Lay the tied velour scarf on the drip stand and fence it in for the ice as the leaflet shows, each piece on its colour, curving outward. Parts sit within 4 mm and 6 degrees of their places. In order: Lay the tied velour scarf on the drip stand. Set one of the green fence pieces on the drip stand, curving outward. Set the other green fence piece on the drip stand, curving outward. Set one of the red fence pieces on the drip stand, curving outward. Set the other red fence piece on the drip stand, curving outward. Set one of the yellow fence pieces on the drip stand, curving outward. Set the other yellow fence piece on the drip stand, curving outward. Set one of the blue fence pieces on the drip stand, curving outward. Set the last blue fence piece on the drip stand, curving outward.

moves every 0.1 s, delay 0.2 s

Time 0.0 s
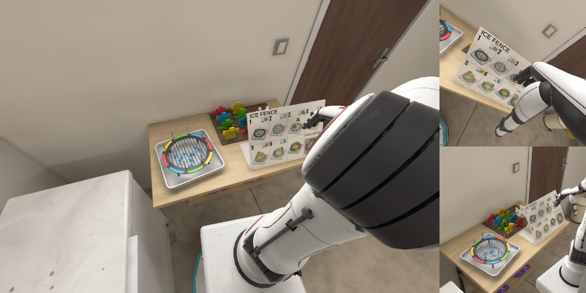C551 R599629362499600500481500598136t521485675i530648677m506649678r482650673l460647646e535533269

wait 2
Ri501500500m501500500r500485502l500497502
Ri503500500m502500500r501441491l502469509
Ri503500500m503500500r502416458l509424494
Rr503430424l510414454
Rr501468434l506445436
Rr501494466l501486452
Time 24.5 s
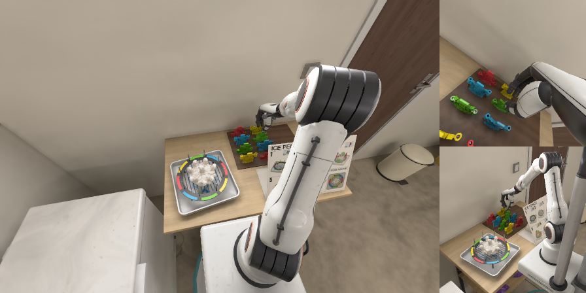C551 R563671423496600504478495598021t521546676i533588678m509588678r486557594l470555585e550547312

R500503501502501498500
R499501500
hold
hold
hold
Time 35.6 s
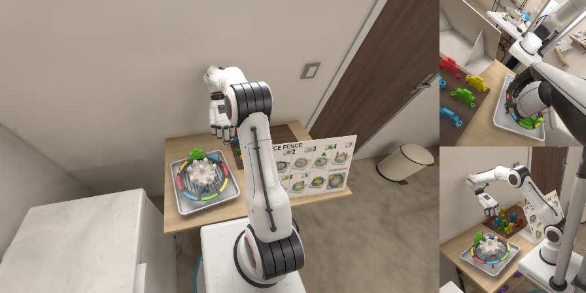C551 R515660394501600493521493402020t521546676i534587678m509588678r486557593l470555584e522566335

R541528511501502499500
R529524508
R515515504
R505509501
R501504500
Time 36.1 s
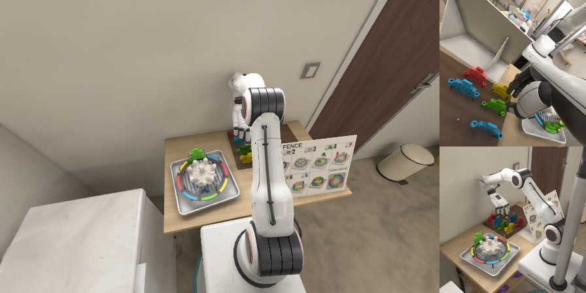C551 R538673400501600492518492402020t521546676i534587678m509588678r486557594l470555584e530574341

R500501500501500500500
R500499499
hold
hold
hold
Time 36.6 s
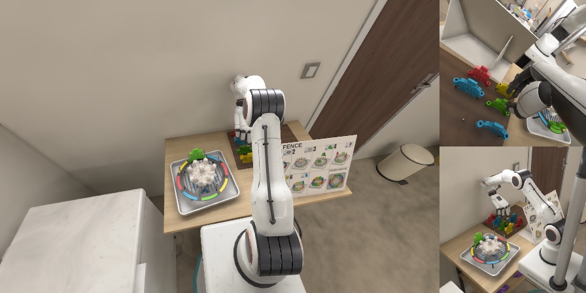C551 R538674401501600493518493402020t521546676i534587678m509588678r486557594l470555584e530574341

hold
hold
R500500499
hold
hold
R500499499
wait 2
R500502499
R500506500t500502500i499496500m500497500
R499512500t500504500i499494500m500495500
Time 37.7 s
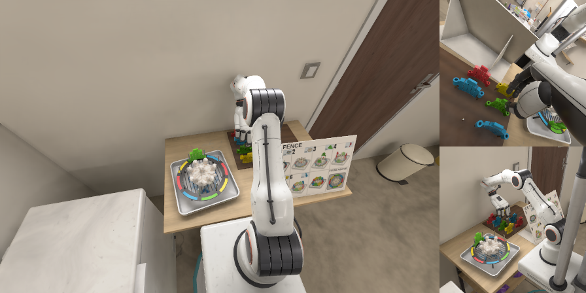C551 R538675401501600494518494402020t521546676i534587678m509588678r486557593l470555584e530574341

R499516499t500504500i500494500m500495500
R500513499t500504500i500494499m500495500
R501508499t500504500i500494500m500495500
R501503499t500504500i500494500m500495500
Rt500504500i500495500m500495500
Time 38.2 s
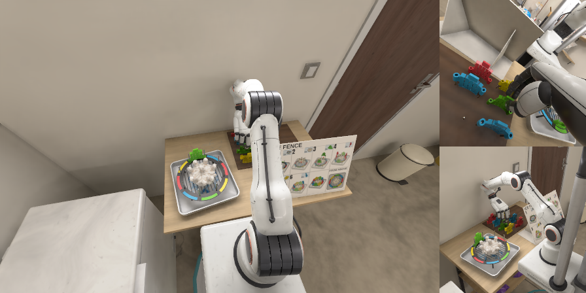C551 R538682401501600493518493402007t522551676i534578678m509580678r486557594l470555584e530577343

R500499499t500499500i500499499m500495500
R500498499t500504499i499496499m500499499
R500491499t501510497i498494498m500497498r500501497l500501497
R500481498t501517494i498492497m500496496r500500496l501500496
R498465495m500494497r500500496l501501496
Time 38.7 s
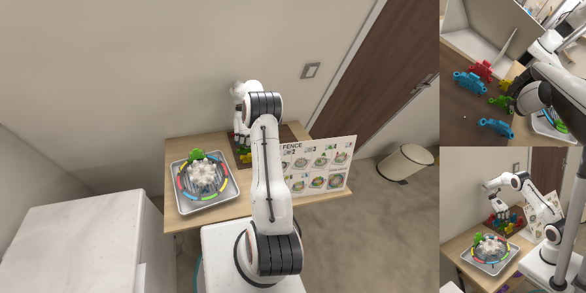C551 R538681401501600493518493402004t522551677i534576679m509577678r486557593l470555584e530576343

R494453490t501516495i498491497m499493497r500500496l501501496
R486450481500499500500r500501496
R479455470499498500500r500501496l500501497
R471466458499498499500t502516495r500501496l500501497
R465476449499498499500
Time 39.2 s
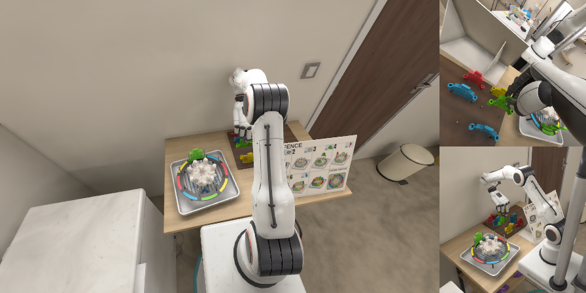C551 R534661395501600495519495402002t521553676i534575679m509577678r486558587l470557578e528561331

R462482445498497500500i498492497r500501496l500501497
R461484444498497500500
R461485443498497500500r500501497l500501497
R461487443498497500500
R461491443498497500500r499502498
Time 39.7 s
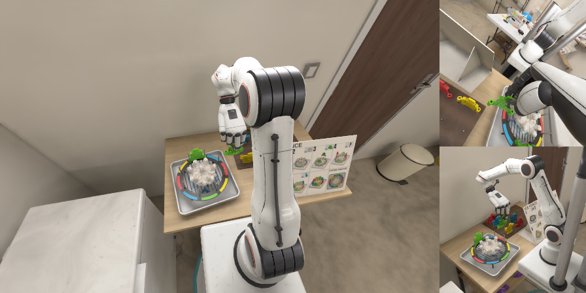C551 R515649368502600495524495403002t521553676i534575679m508577678r486559581l469559574e522544308

R462496444498497501500
R464498446498497501500
R467499451498498501500
R474501461498499501500
R482503472498499501500
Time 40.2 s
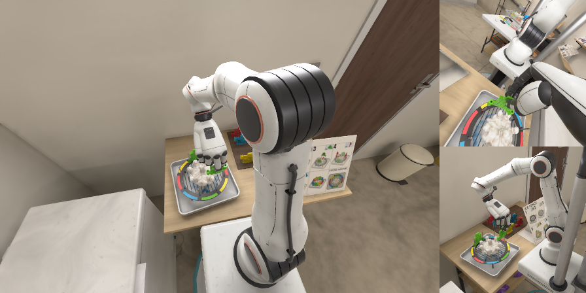C551 R495646339504600496530495405002t521553676i534575679m508577678r485560579l469559572e520537290

R491503484
R497502493
R499501498
R500500499499500501500
hold
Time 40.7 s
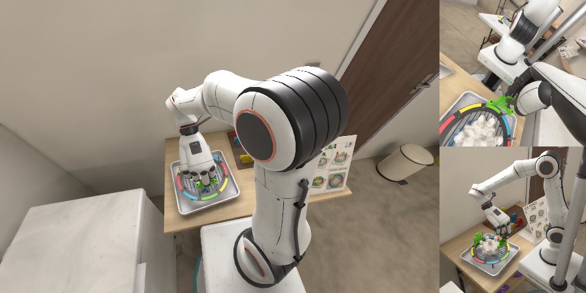C551 R488647328504600494532494405002t521553676i534575679m508577678r485560579l469559572e520536287

hold
hold
hold
R501500500
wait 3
R501501500500501500500
R501502500499503499500
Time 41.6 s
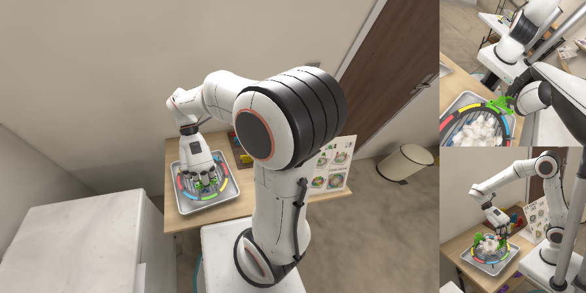C551 R488648328503600494532493405002t521553676i534575679m508577678r485560579l469559572e520536287

R501503500499503498500
R501503500500503498500
R501504499500502499500
R502506499
R502510499
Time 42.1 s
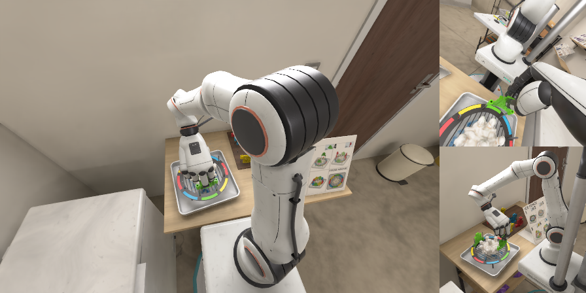C551 R488650328505600492527491404002t521553676i534575679m508577678r485560579l469559572e519537289

R501514500
R501521500
R501526500
R501529499
R501527499
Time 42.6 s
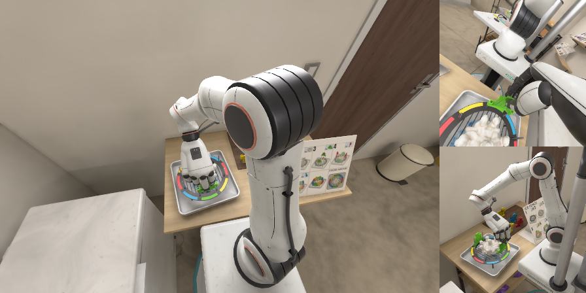C551 R488660328506600492527491404002t521553676i534575679m508577678r485560579l469559572e516539294

R501519499
R501510500
R501504500
hold
hold
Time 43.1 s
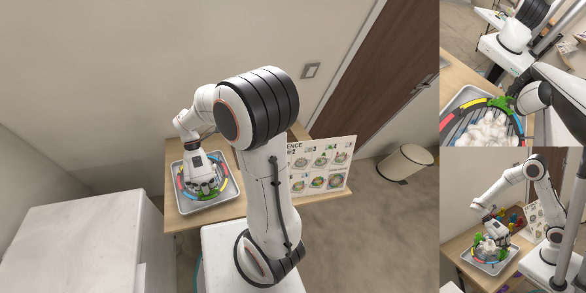C551 R488669328506600492527491404002t521553676i534575679m508577678r485560579l469559572e513541299

Rt501508498i499496499m500497499
R501501499t500501500i500499500m500499500
Rt500499500i500501500m500501500
R501500499t500498500i500502500m500502500
R501499500t500498500i500502500m500503500
R501496500t500498500i500503500m500503500
R501491499t500493500i500511500m500508500r500500504l501498504
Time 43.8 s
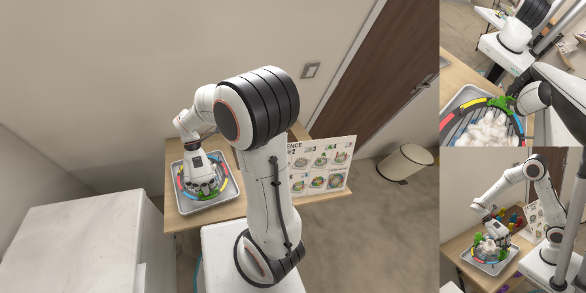C551 R488669328505600492527491404007t521550677i534577679m509579678r485560579l469559572e513541298

R501485499t500495500i500510499r500498505l500498504
R501480500t500497500r500498510l501497508
R502477501m500502500r500498507l500499505
R504484507r500500505l501500505
R507493515r500500503l501500502
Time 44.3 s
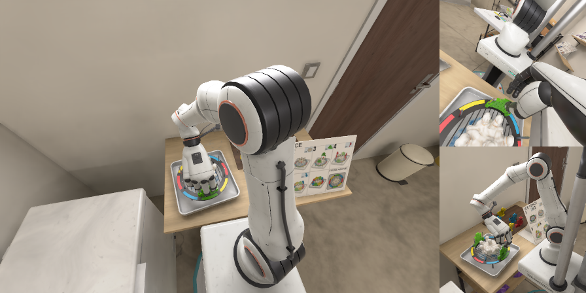C551 R488661329505600493527492404021t521545677i534588678m509587678r486558589l469556580e516539294

R511499526500501500500r500500503l501500502
R516500536l500500502
R523500546500501500500r500499502l500500502
R529500552500501500500
R535500553501502500500l501499501
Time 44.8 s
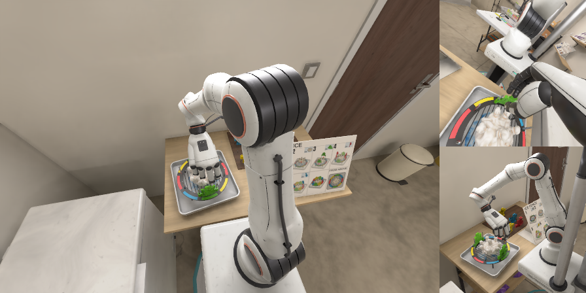C551 R496659348504600492525491404022t521545677i534588678m509588678r486557593l469556584e516542303

R539500550l501499501
R543500547502501500500
R546501543502501500500
R551500538502501499500
R554500534502501499500
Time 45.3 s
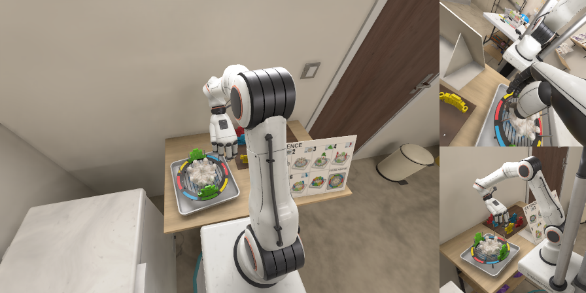C551 R515659371502600492523492403022t521545677i534588678m509588678r486557594l470555585e521550319

R557500529502501500500
R559500524501501500500
R561504518501501499500
R562510515502501499500
R557519510501501499500
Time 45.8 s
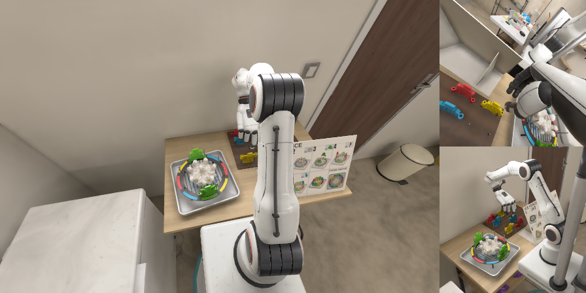C551 R546660386501600492520492402022t521545677i534588678m509588678r486557594l470555585e533558328

R551526506501501499500
R540527502
R529522500
R515514500502500499500
R506508500
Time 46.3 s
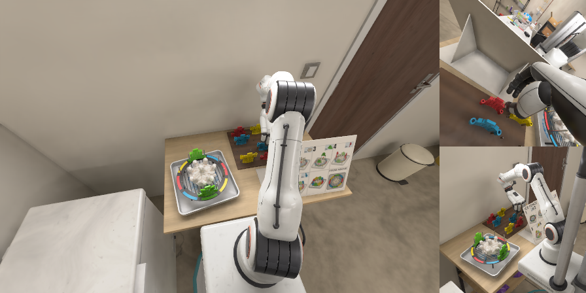C551 R570672390500600493518493402022t521545677i534588678m509588678r486557594l470555585e544566335

R501503499
hold
hold
hold
hold
hold
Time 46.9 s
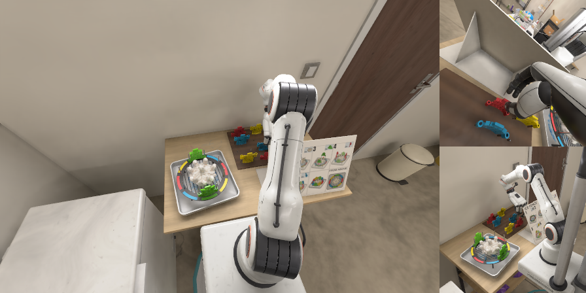C551 R572675390501600494518494402022t521545677i534588678m509588678r486557594l470555585e545566335

R499499499
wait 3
R500502498
R499506498t500503500i500497500m500497500
R499512498t500506500i500495500m500494500
R499515498i500495500
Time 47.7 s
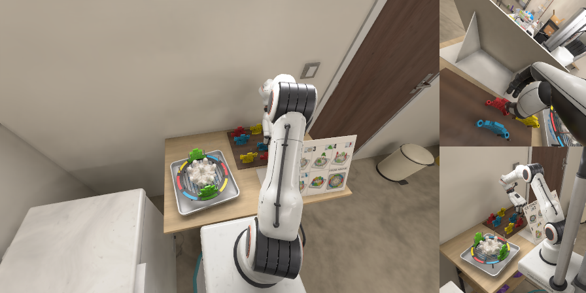C551 R572675390501600494518494402021t521545677i534588678m509588678r486557594l470555585e544566335

R500513498t500505500i500495500m500494500
R500508499500500500500t500505500i500495500m500494500
R500503499t500505500i500495500m500494500
Rt500505500i500495500m500494500
Rt500500499i500494500m500500499
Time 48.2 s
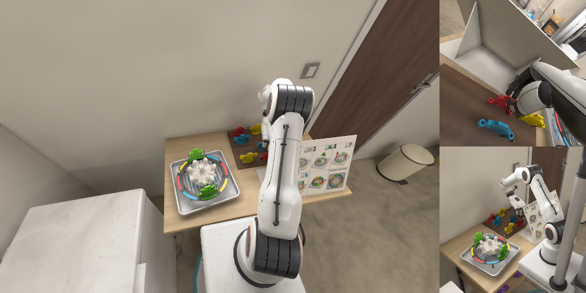C551 R571682389501600493518493402005t521553677i534580678m509579679r486557594l470555585e545569337

R500499499t501507498i499498499m500497498l500500499
R500492499t501513496i498496498m500494497r500501496l500501497
R500482499t502519494i498496497m500491496r500500496l501501496
R498466499500499500500t502516494i498493497r500500496l501501496
R494454499500496500500t502516495i499492497m499491496r500500496l501501496
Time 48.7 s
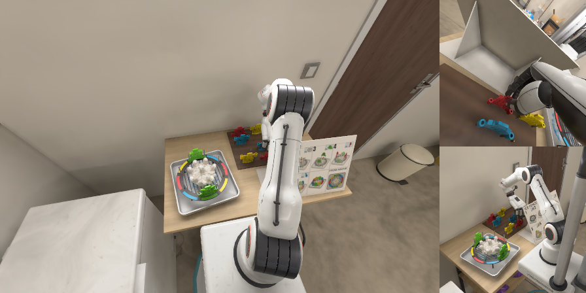C551 R571680389501600494518494402003t521554677i534578678m509577679r486557591l470556583e545567336

R484451498500490500500r500500496
R473456497500483499500t501516495r500501496l501501497
R460469495499476499500r500501496l500501497
R450479492499469499500
R444485488499464499500r500501496l500501497
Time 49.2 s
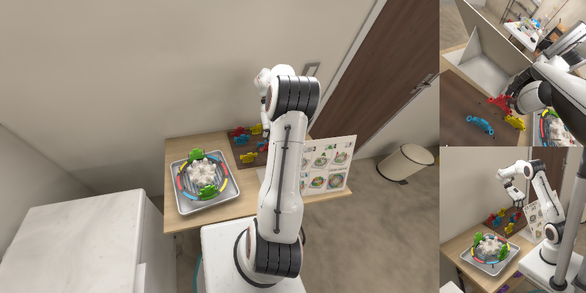C551 R563657389502600495537495407002t521554677i534578678m509577679r486558585l470557577e536554325

R443486485500461499500
R445487481500461499500r499501497l500501497
R445487477500461500500
R446487474500462500500r499502499
R450489472499463500500
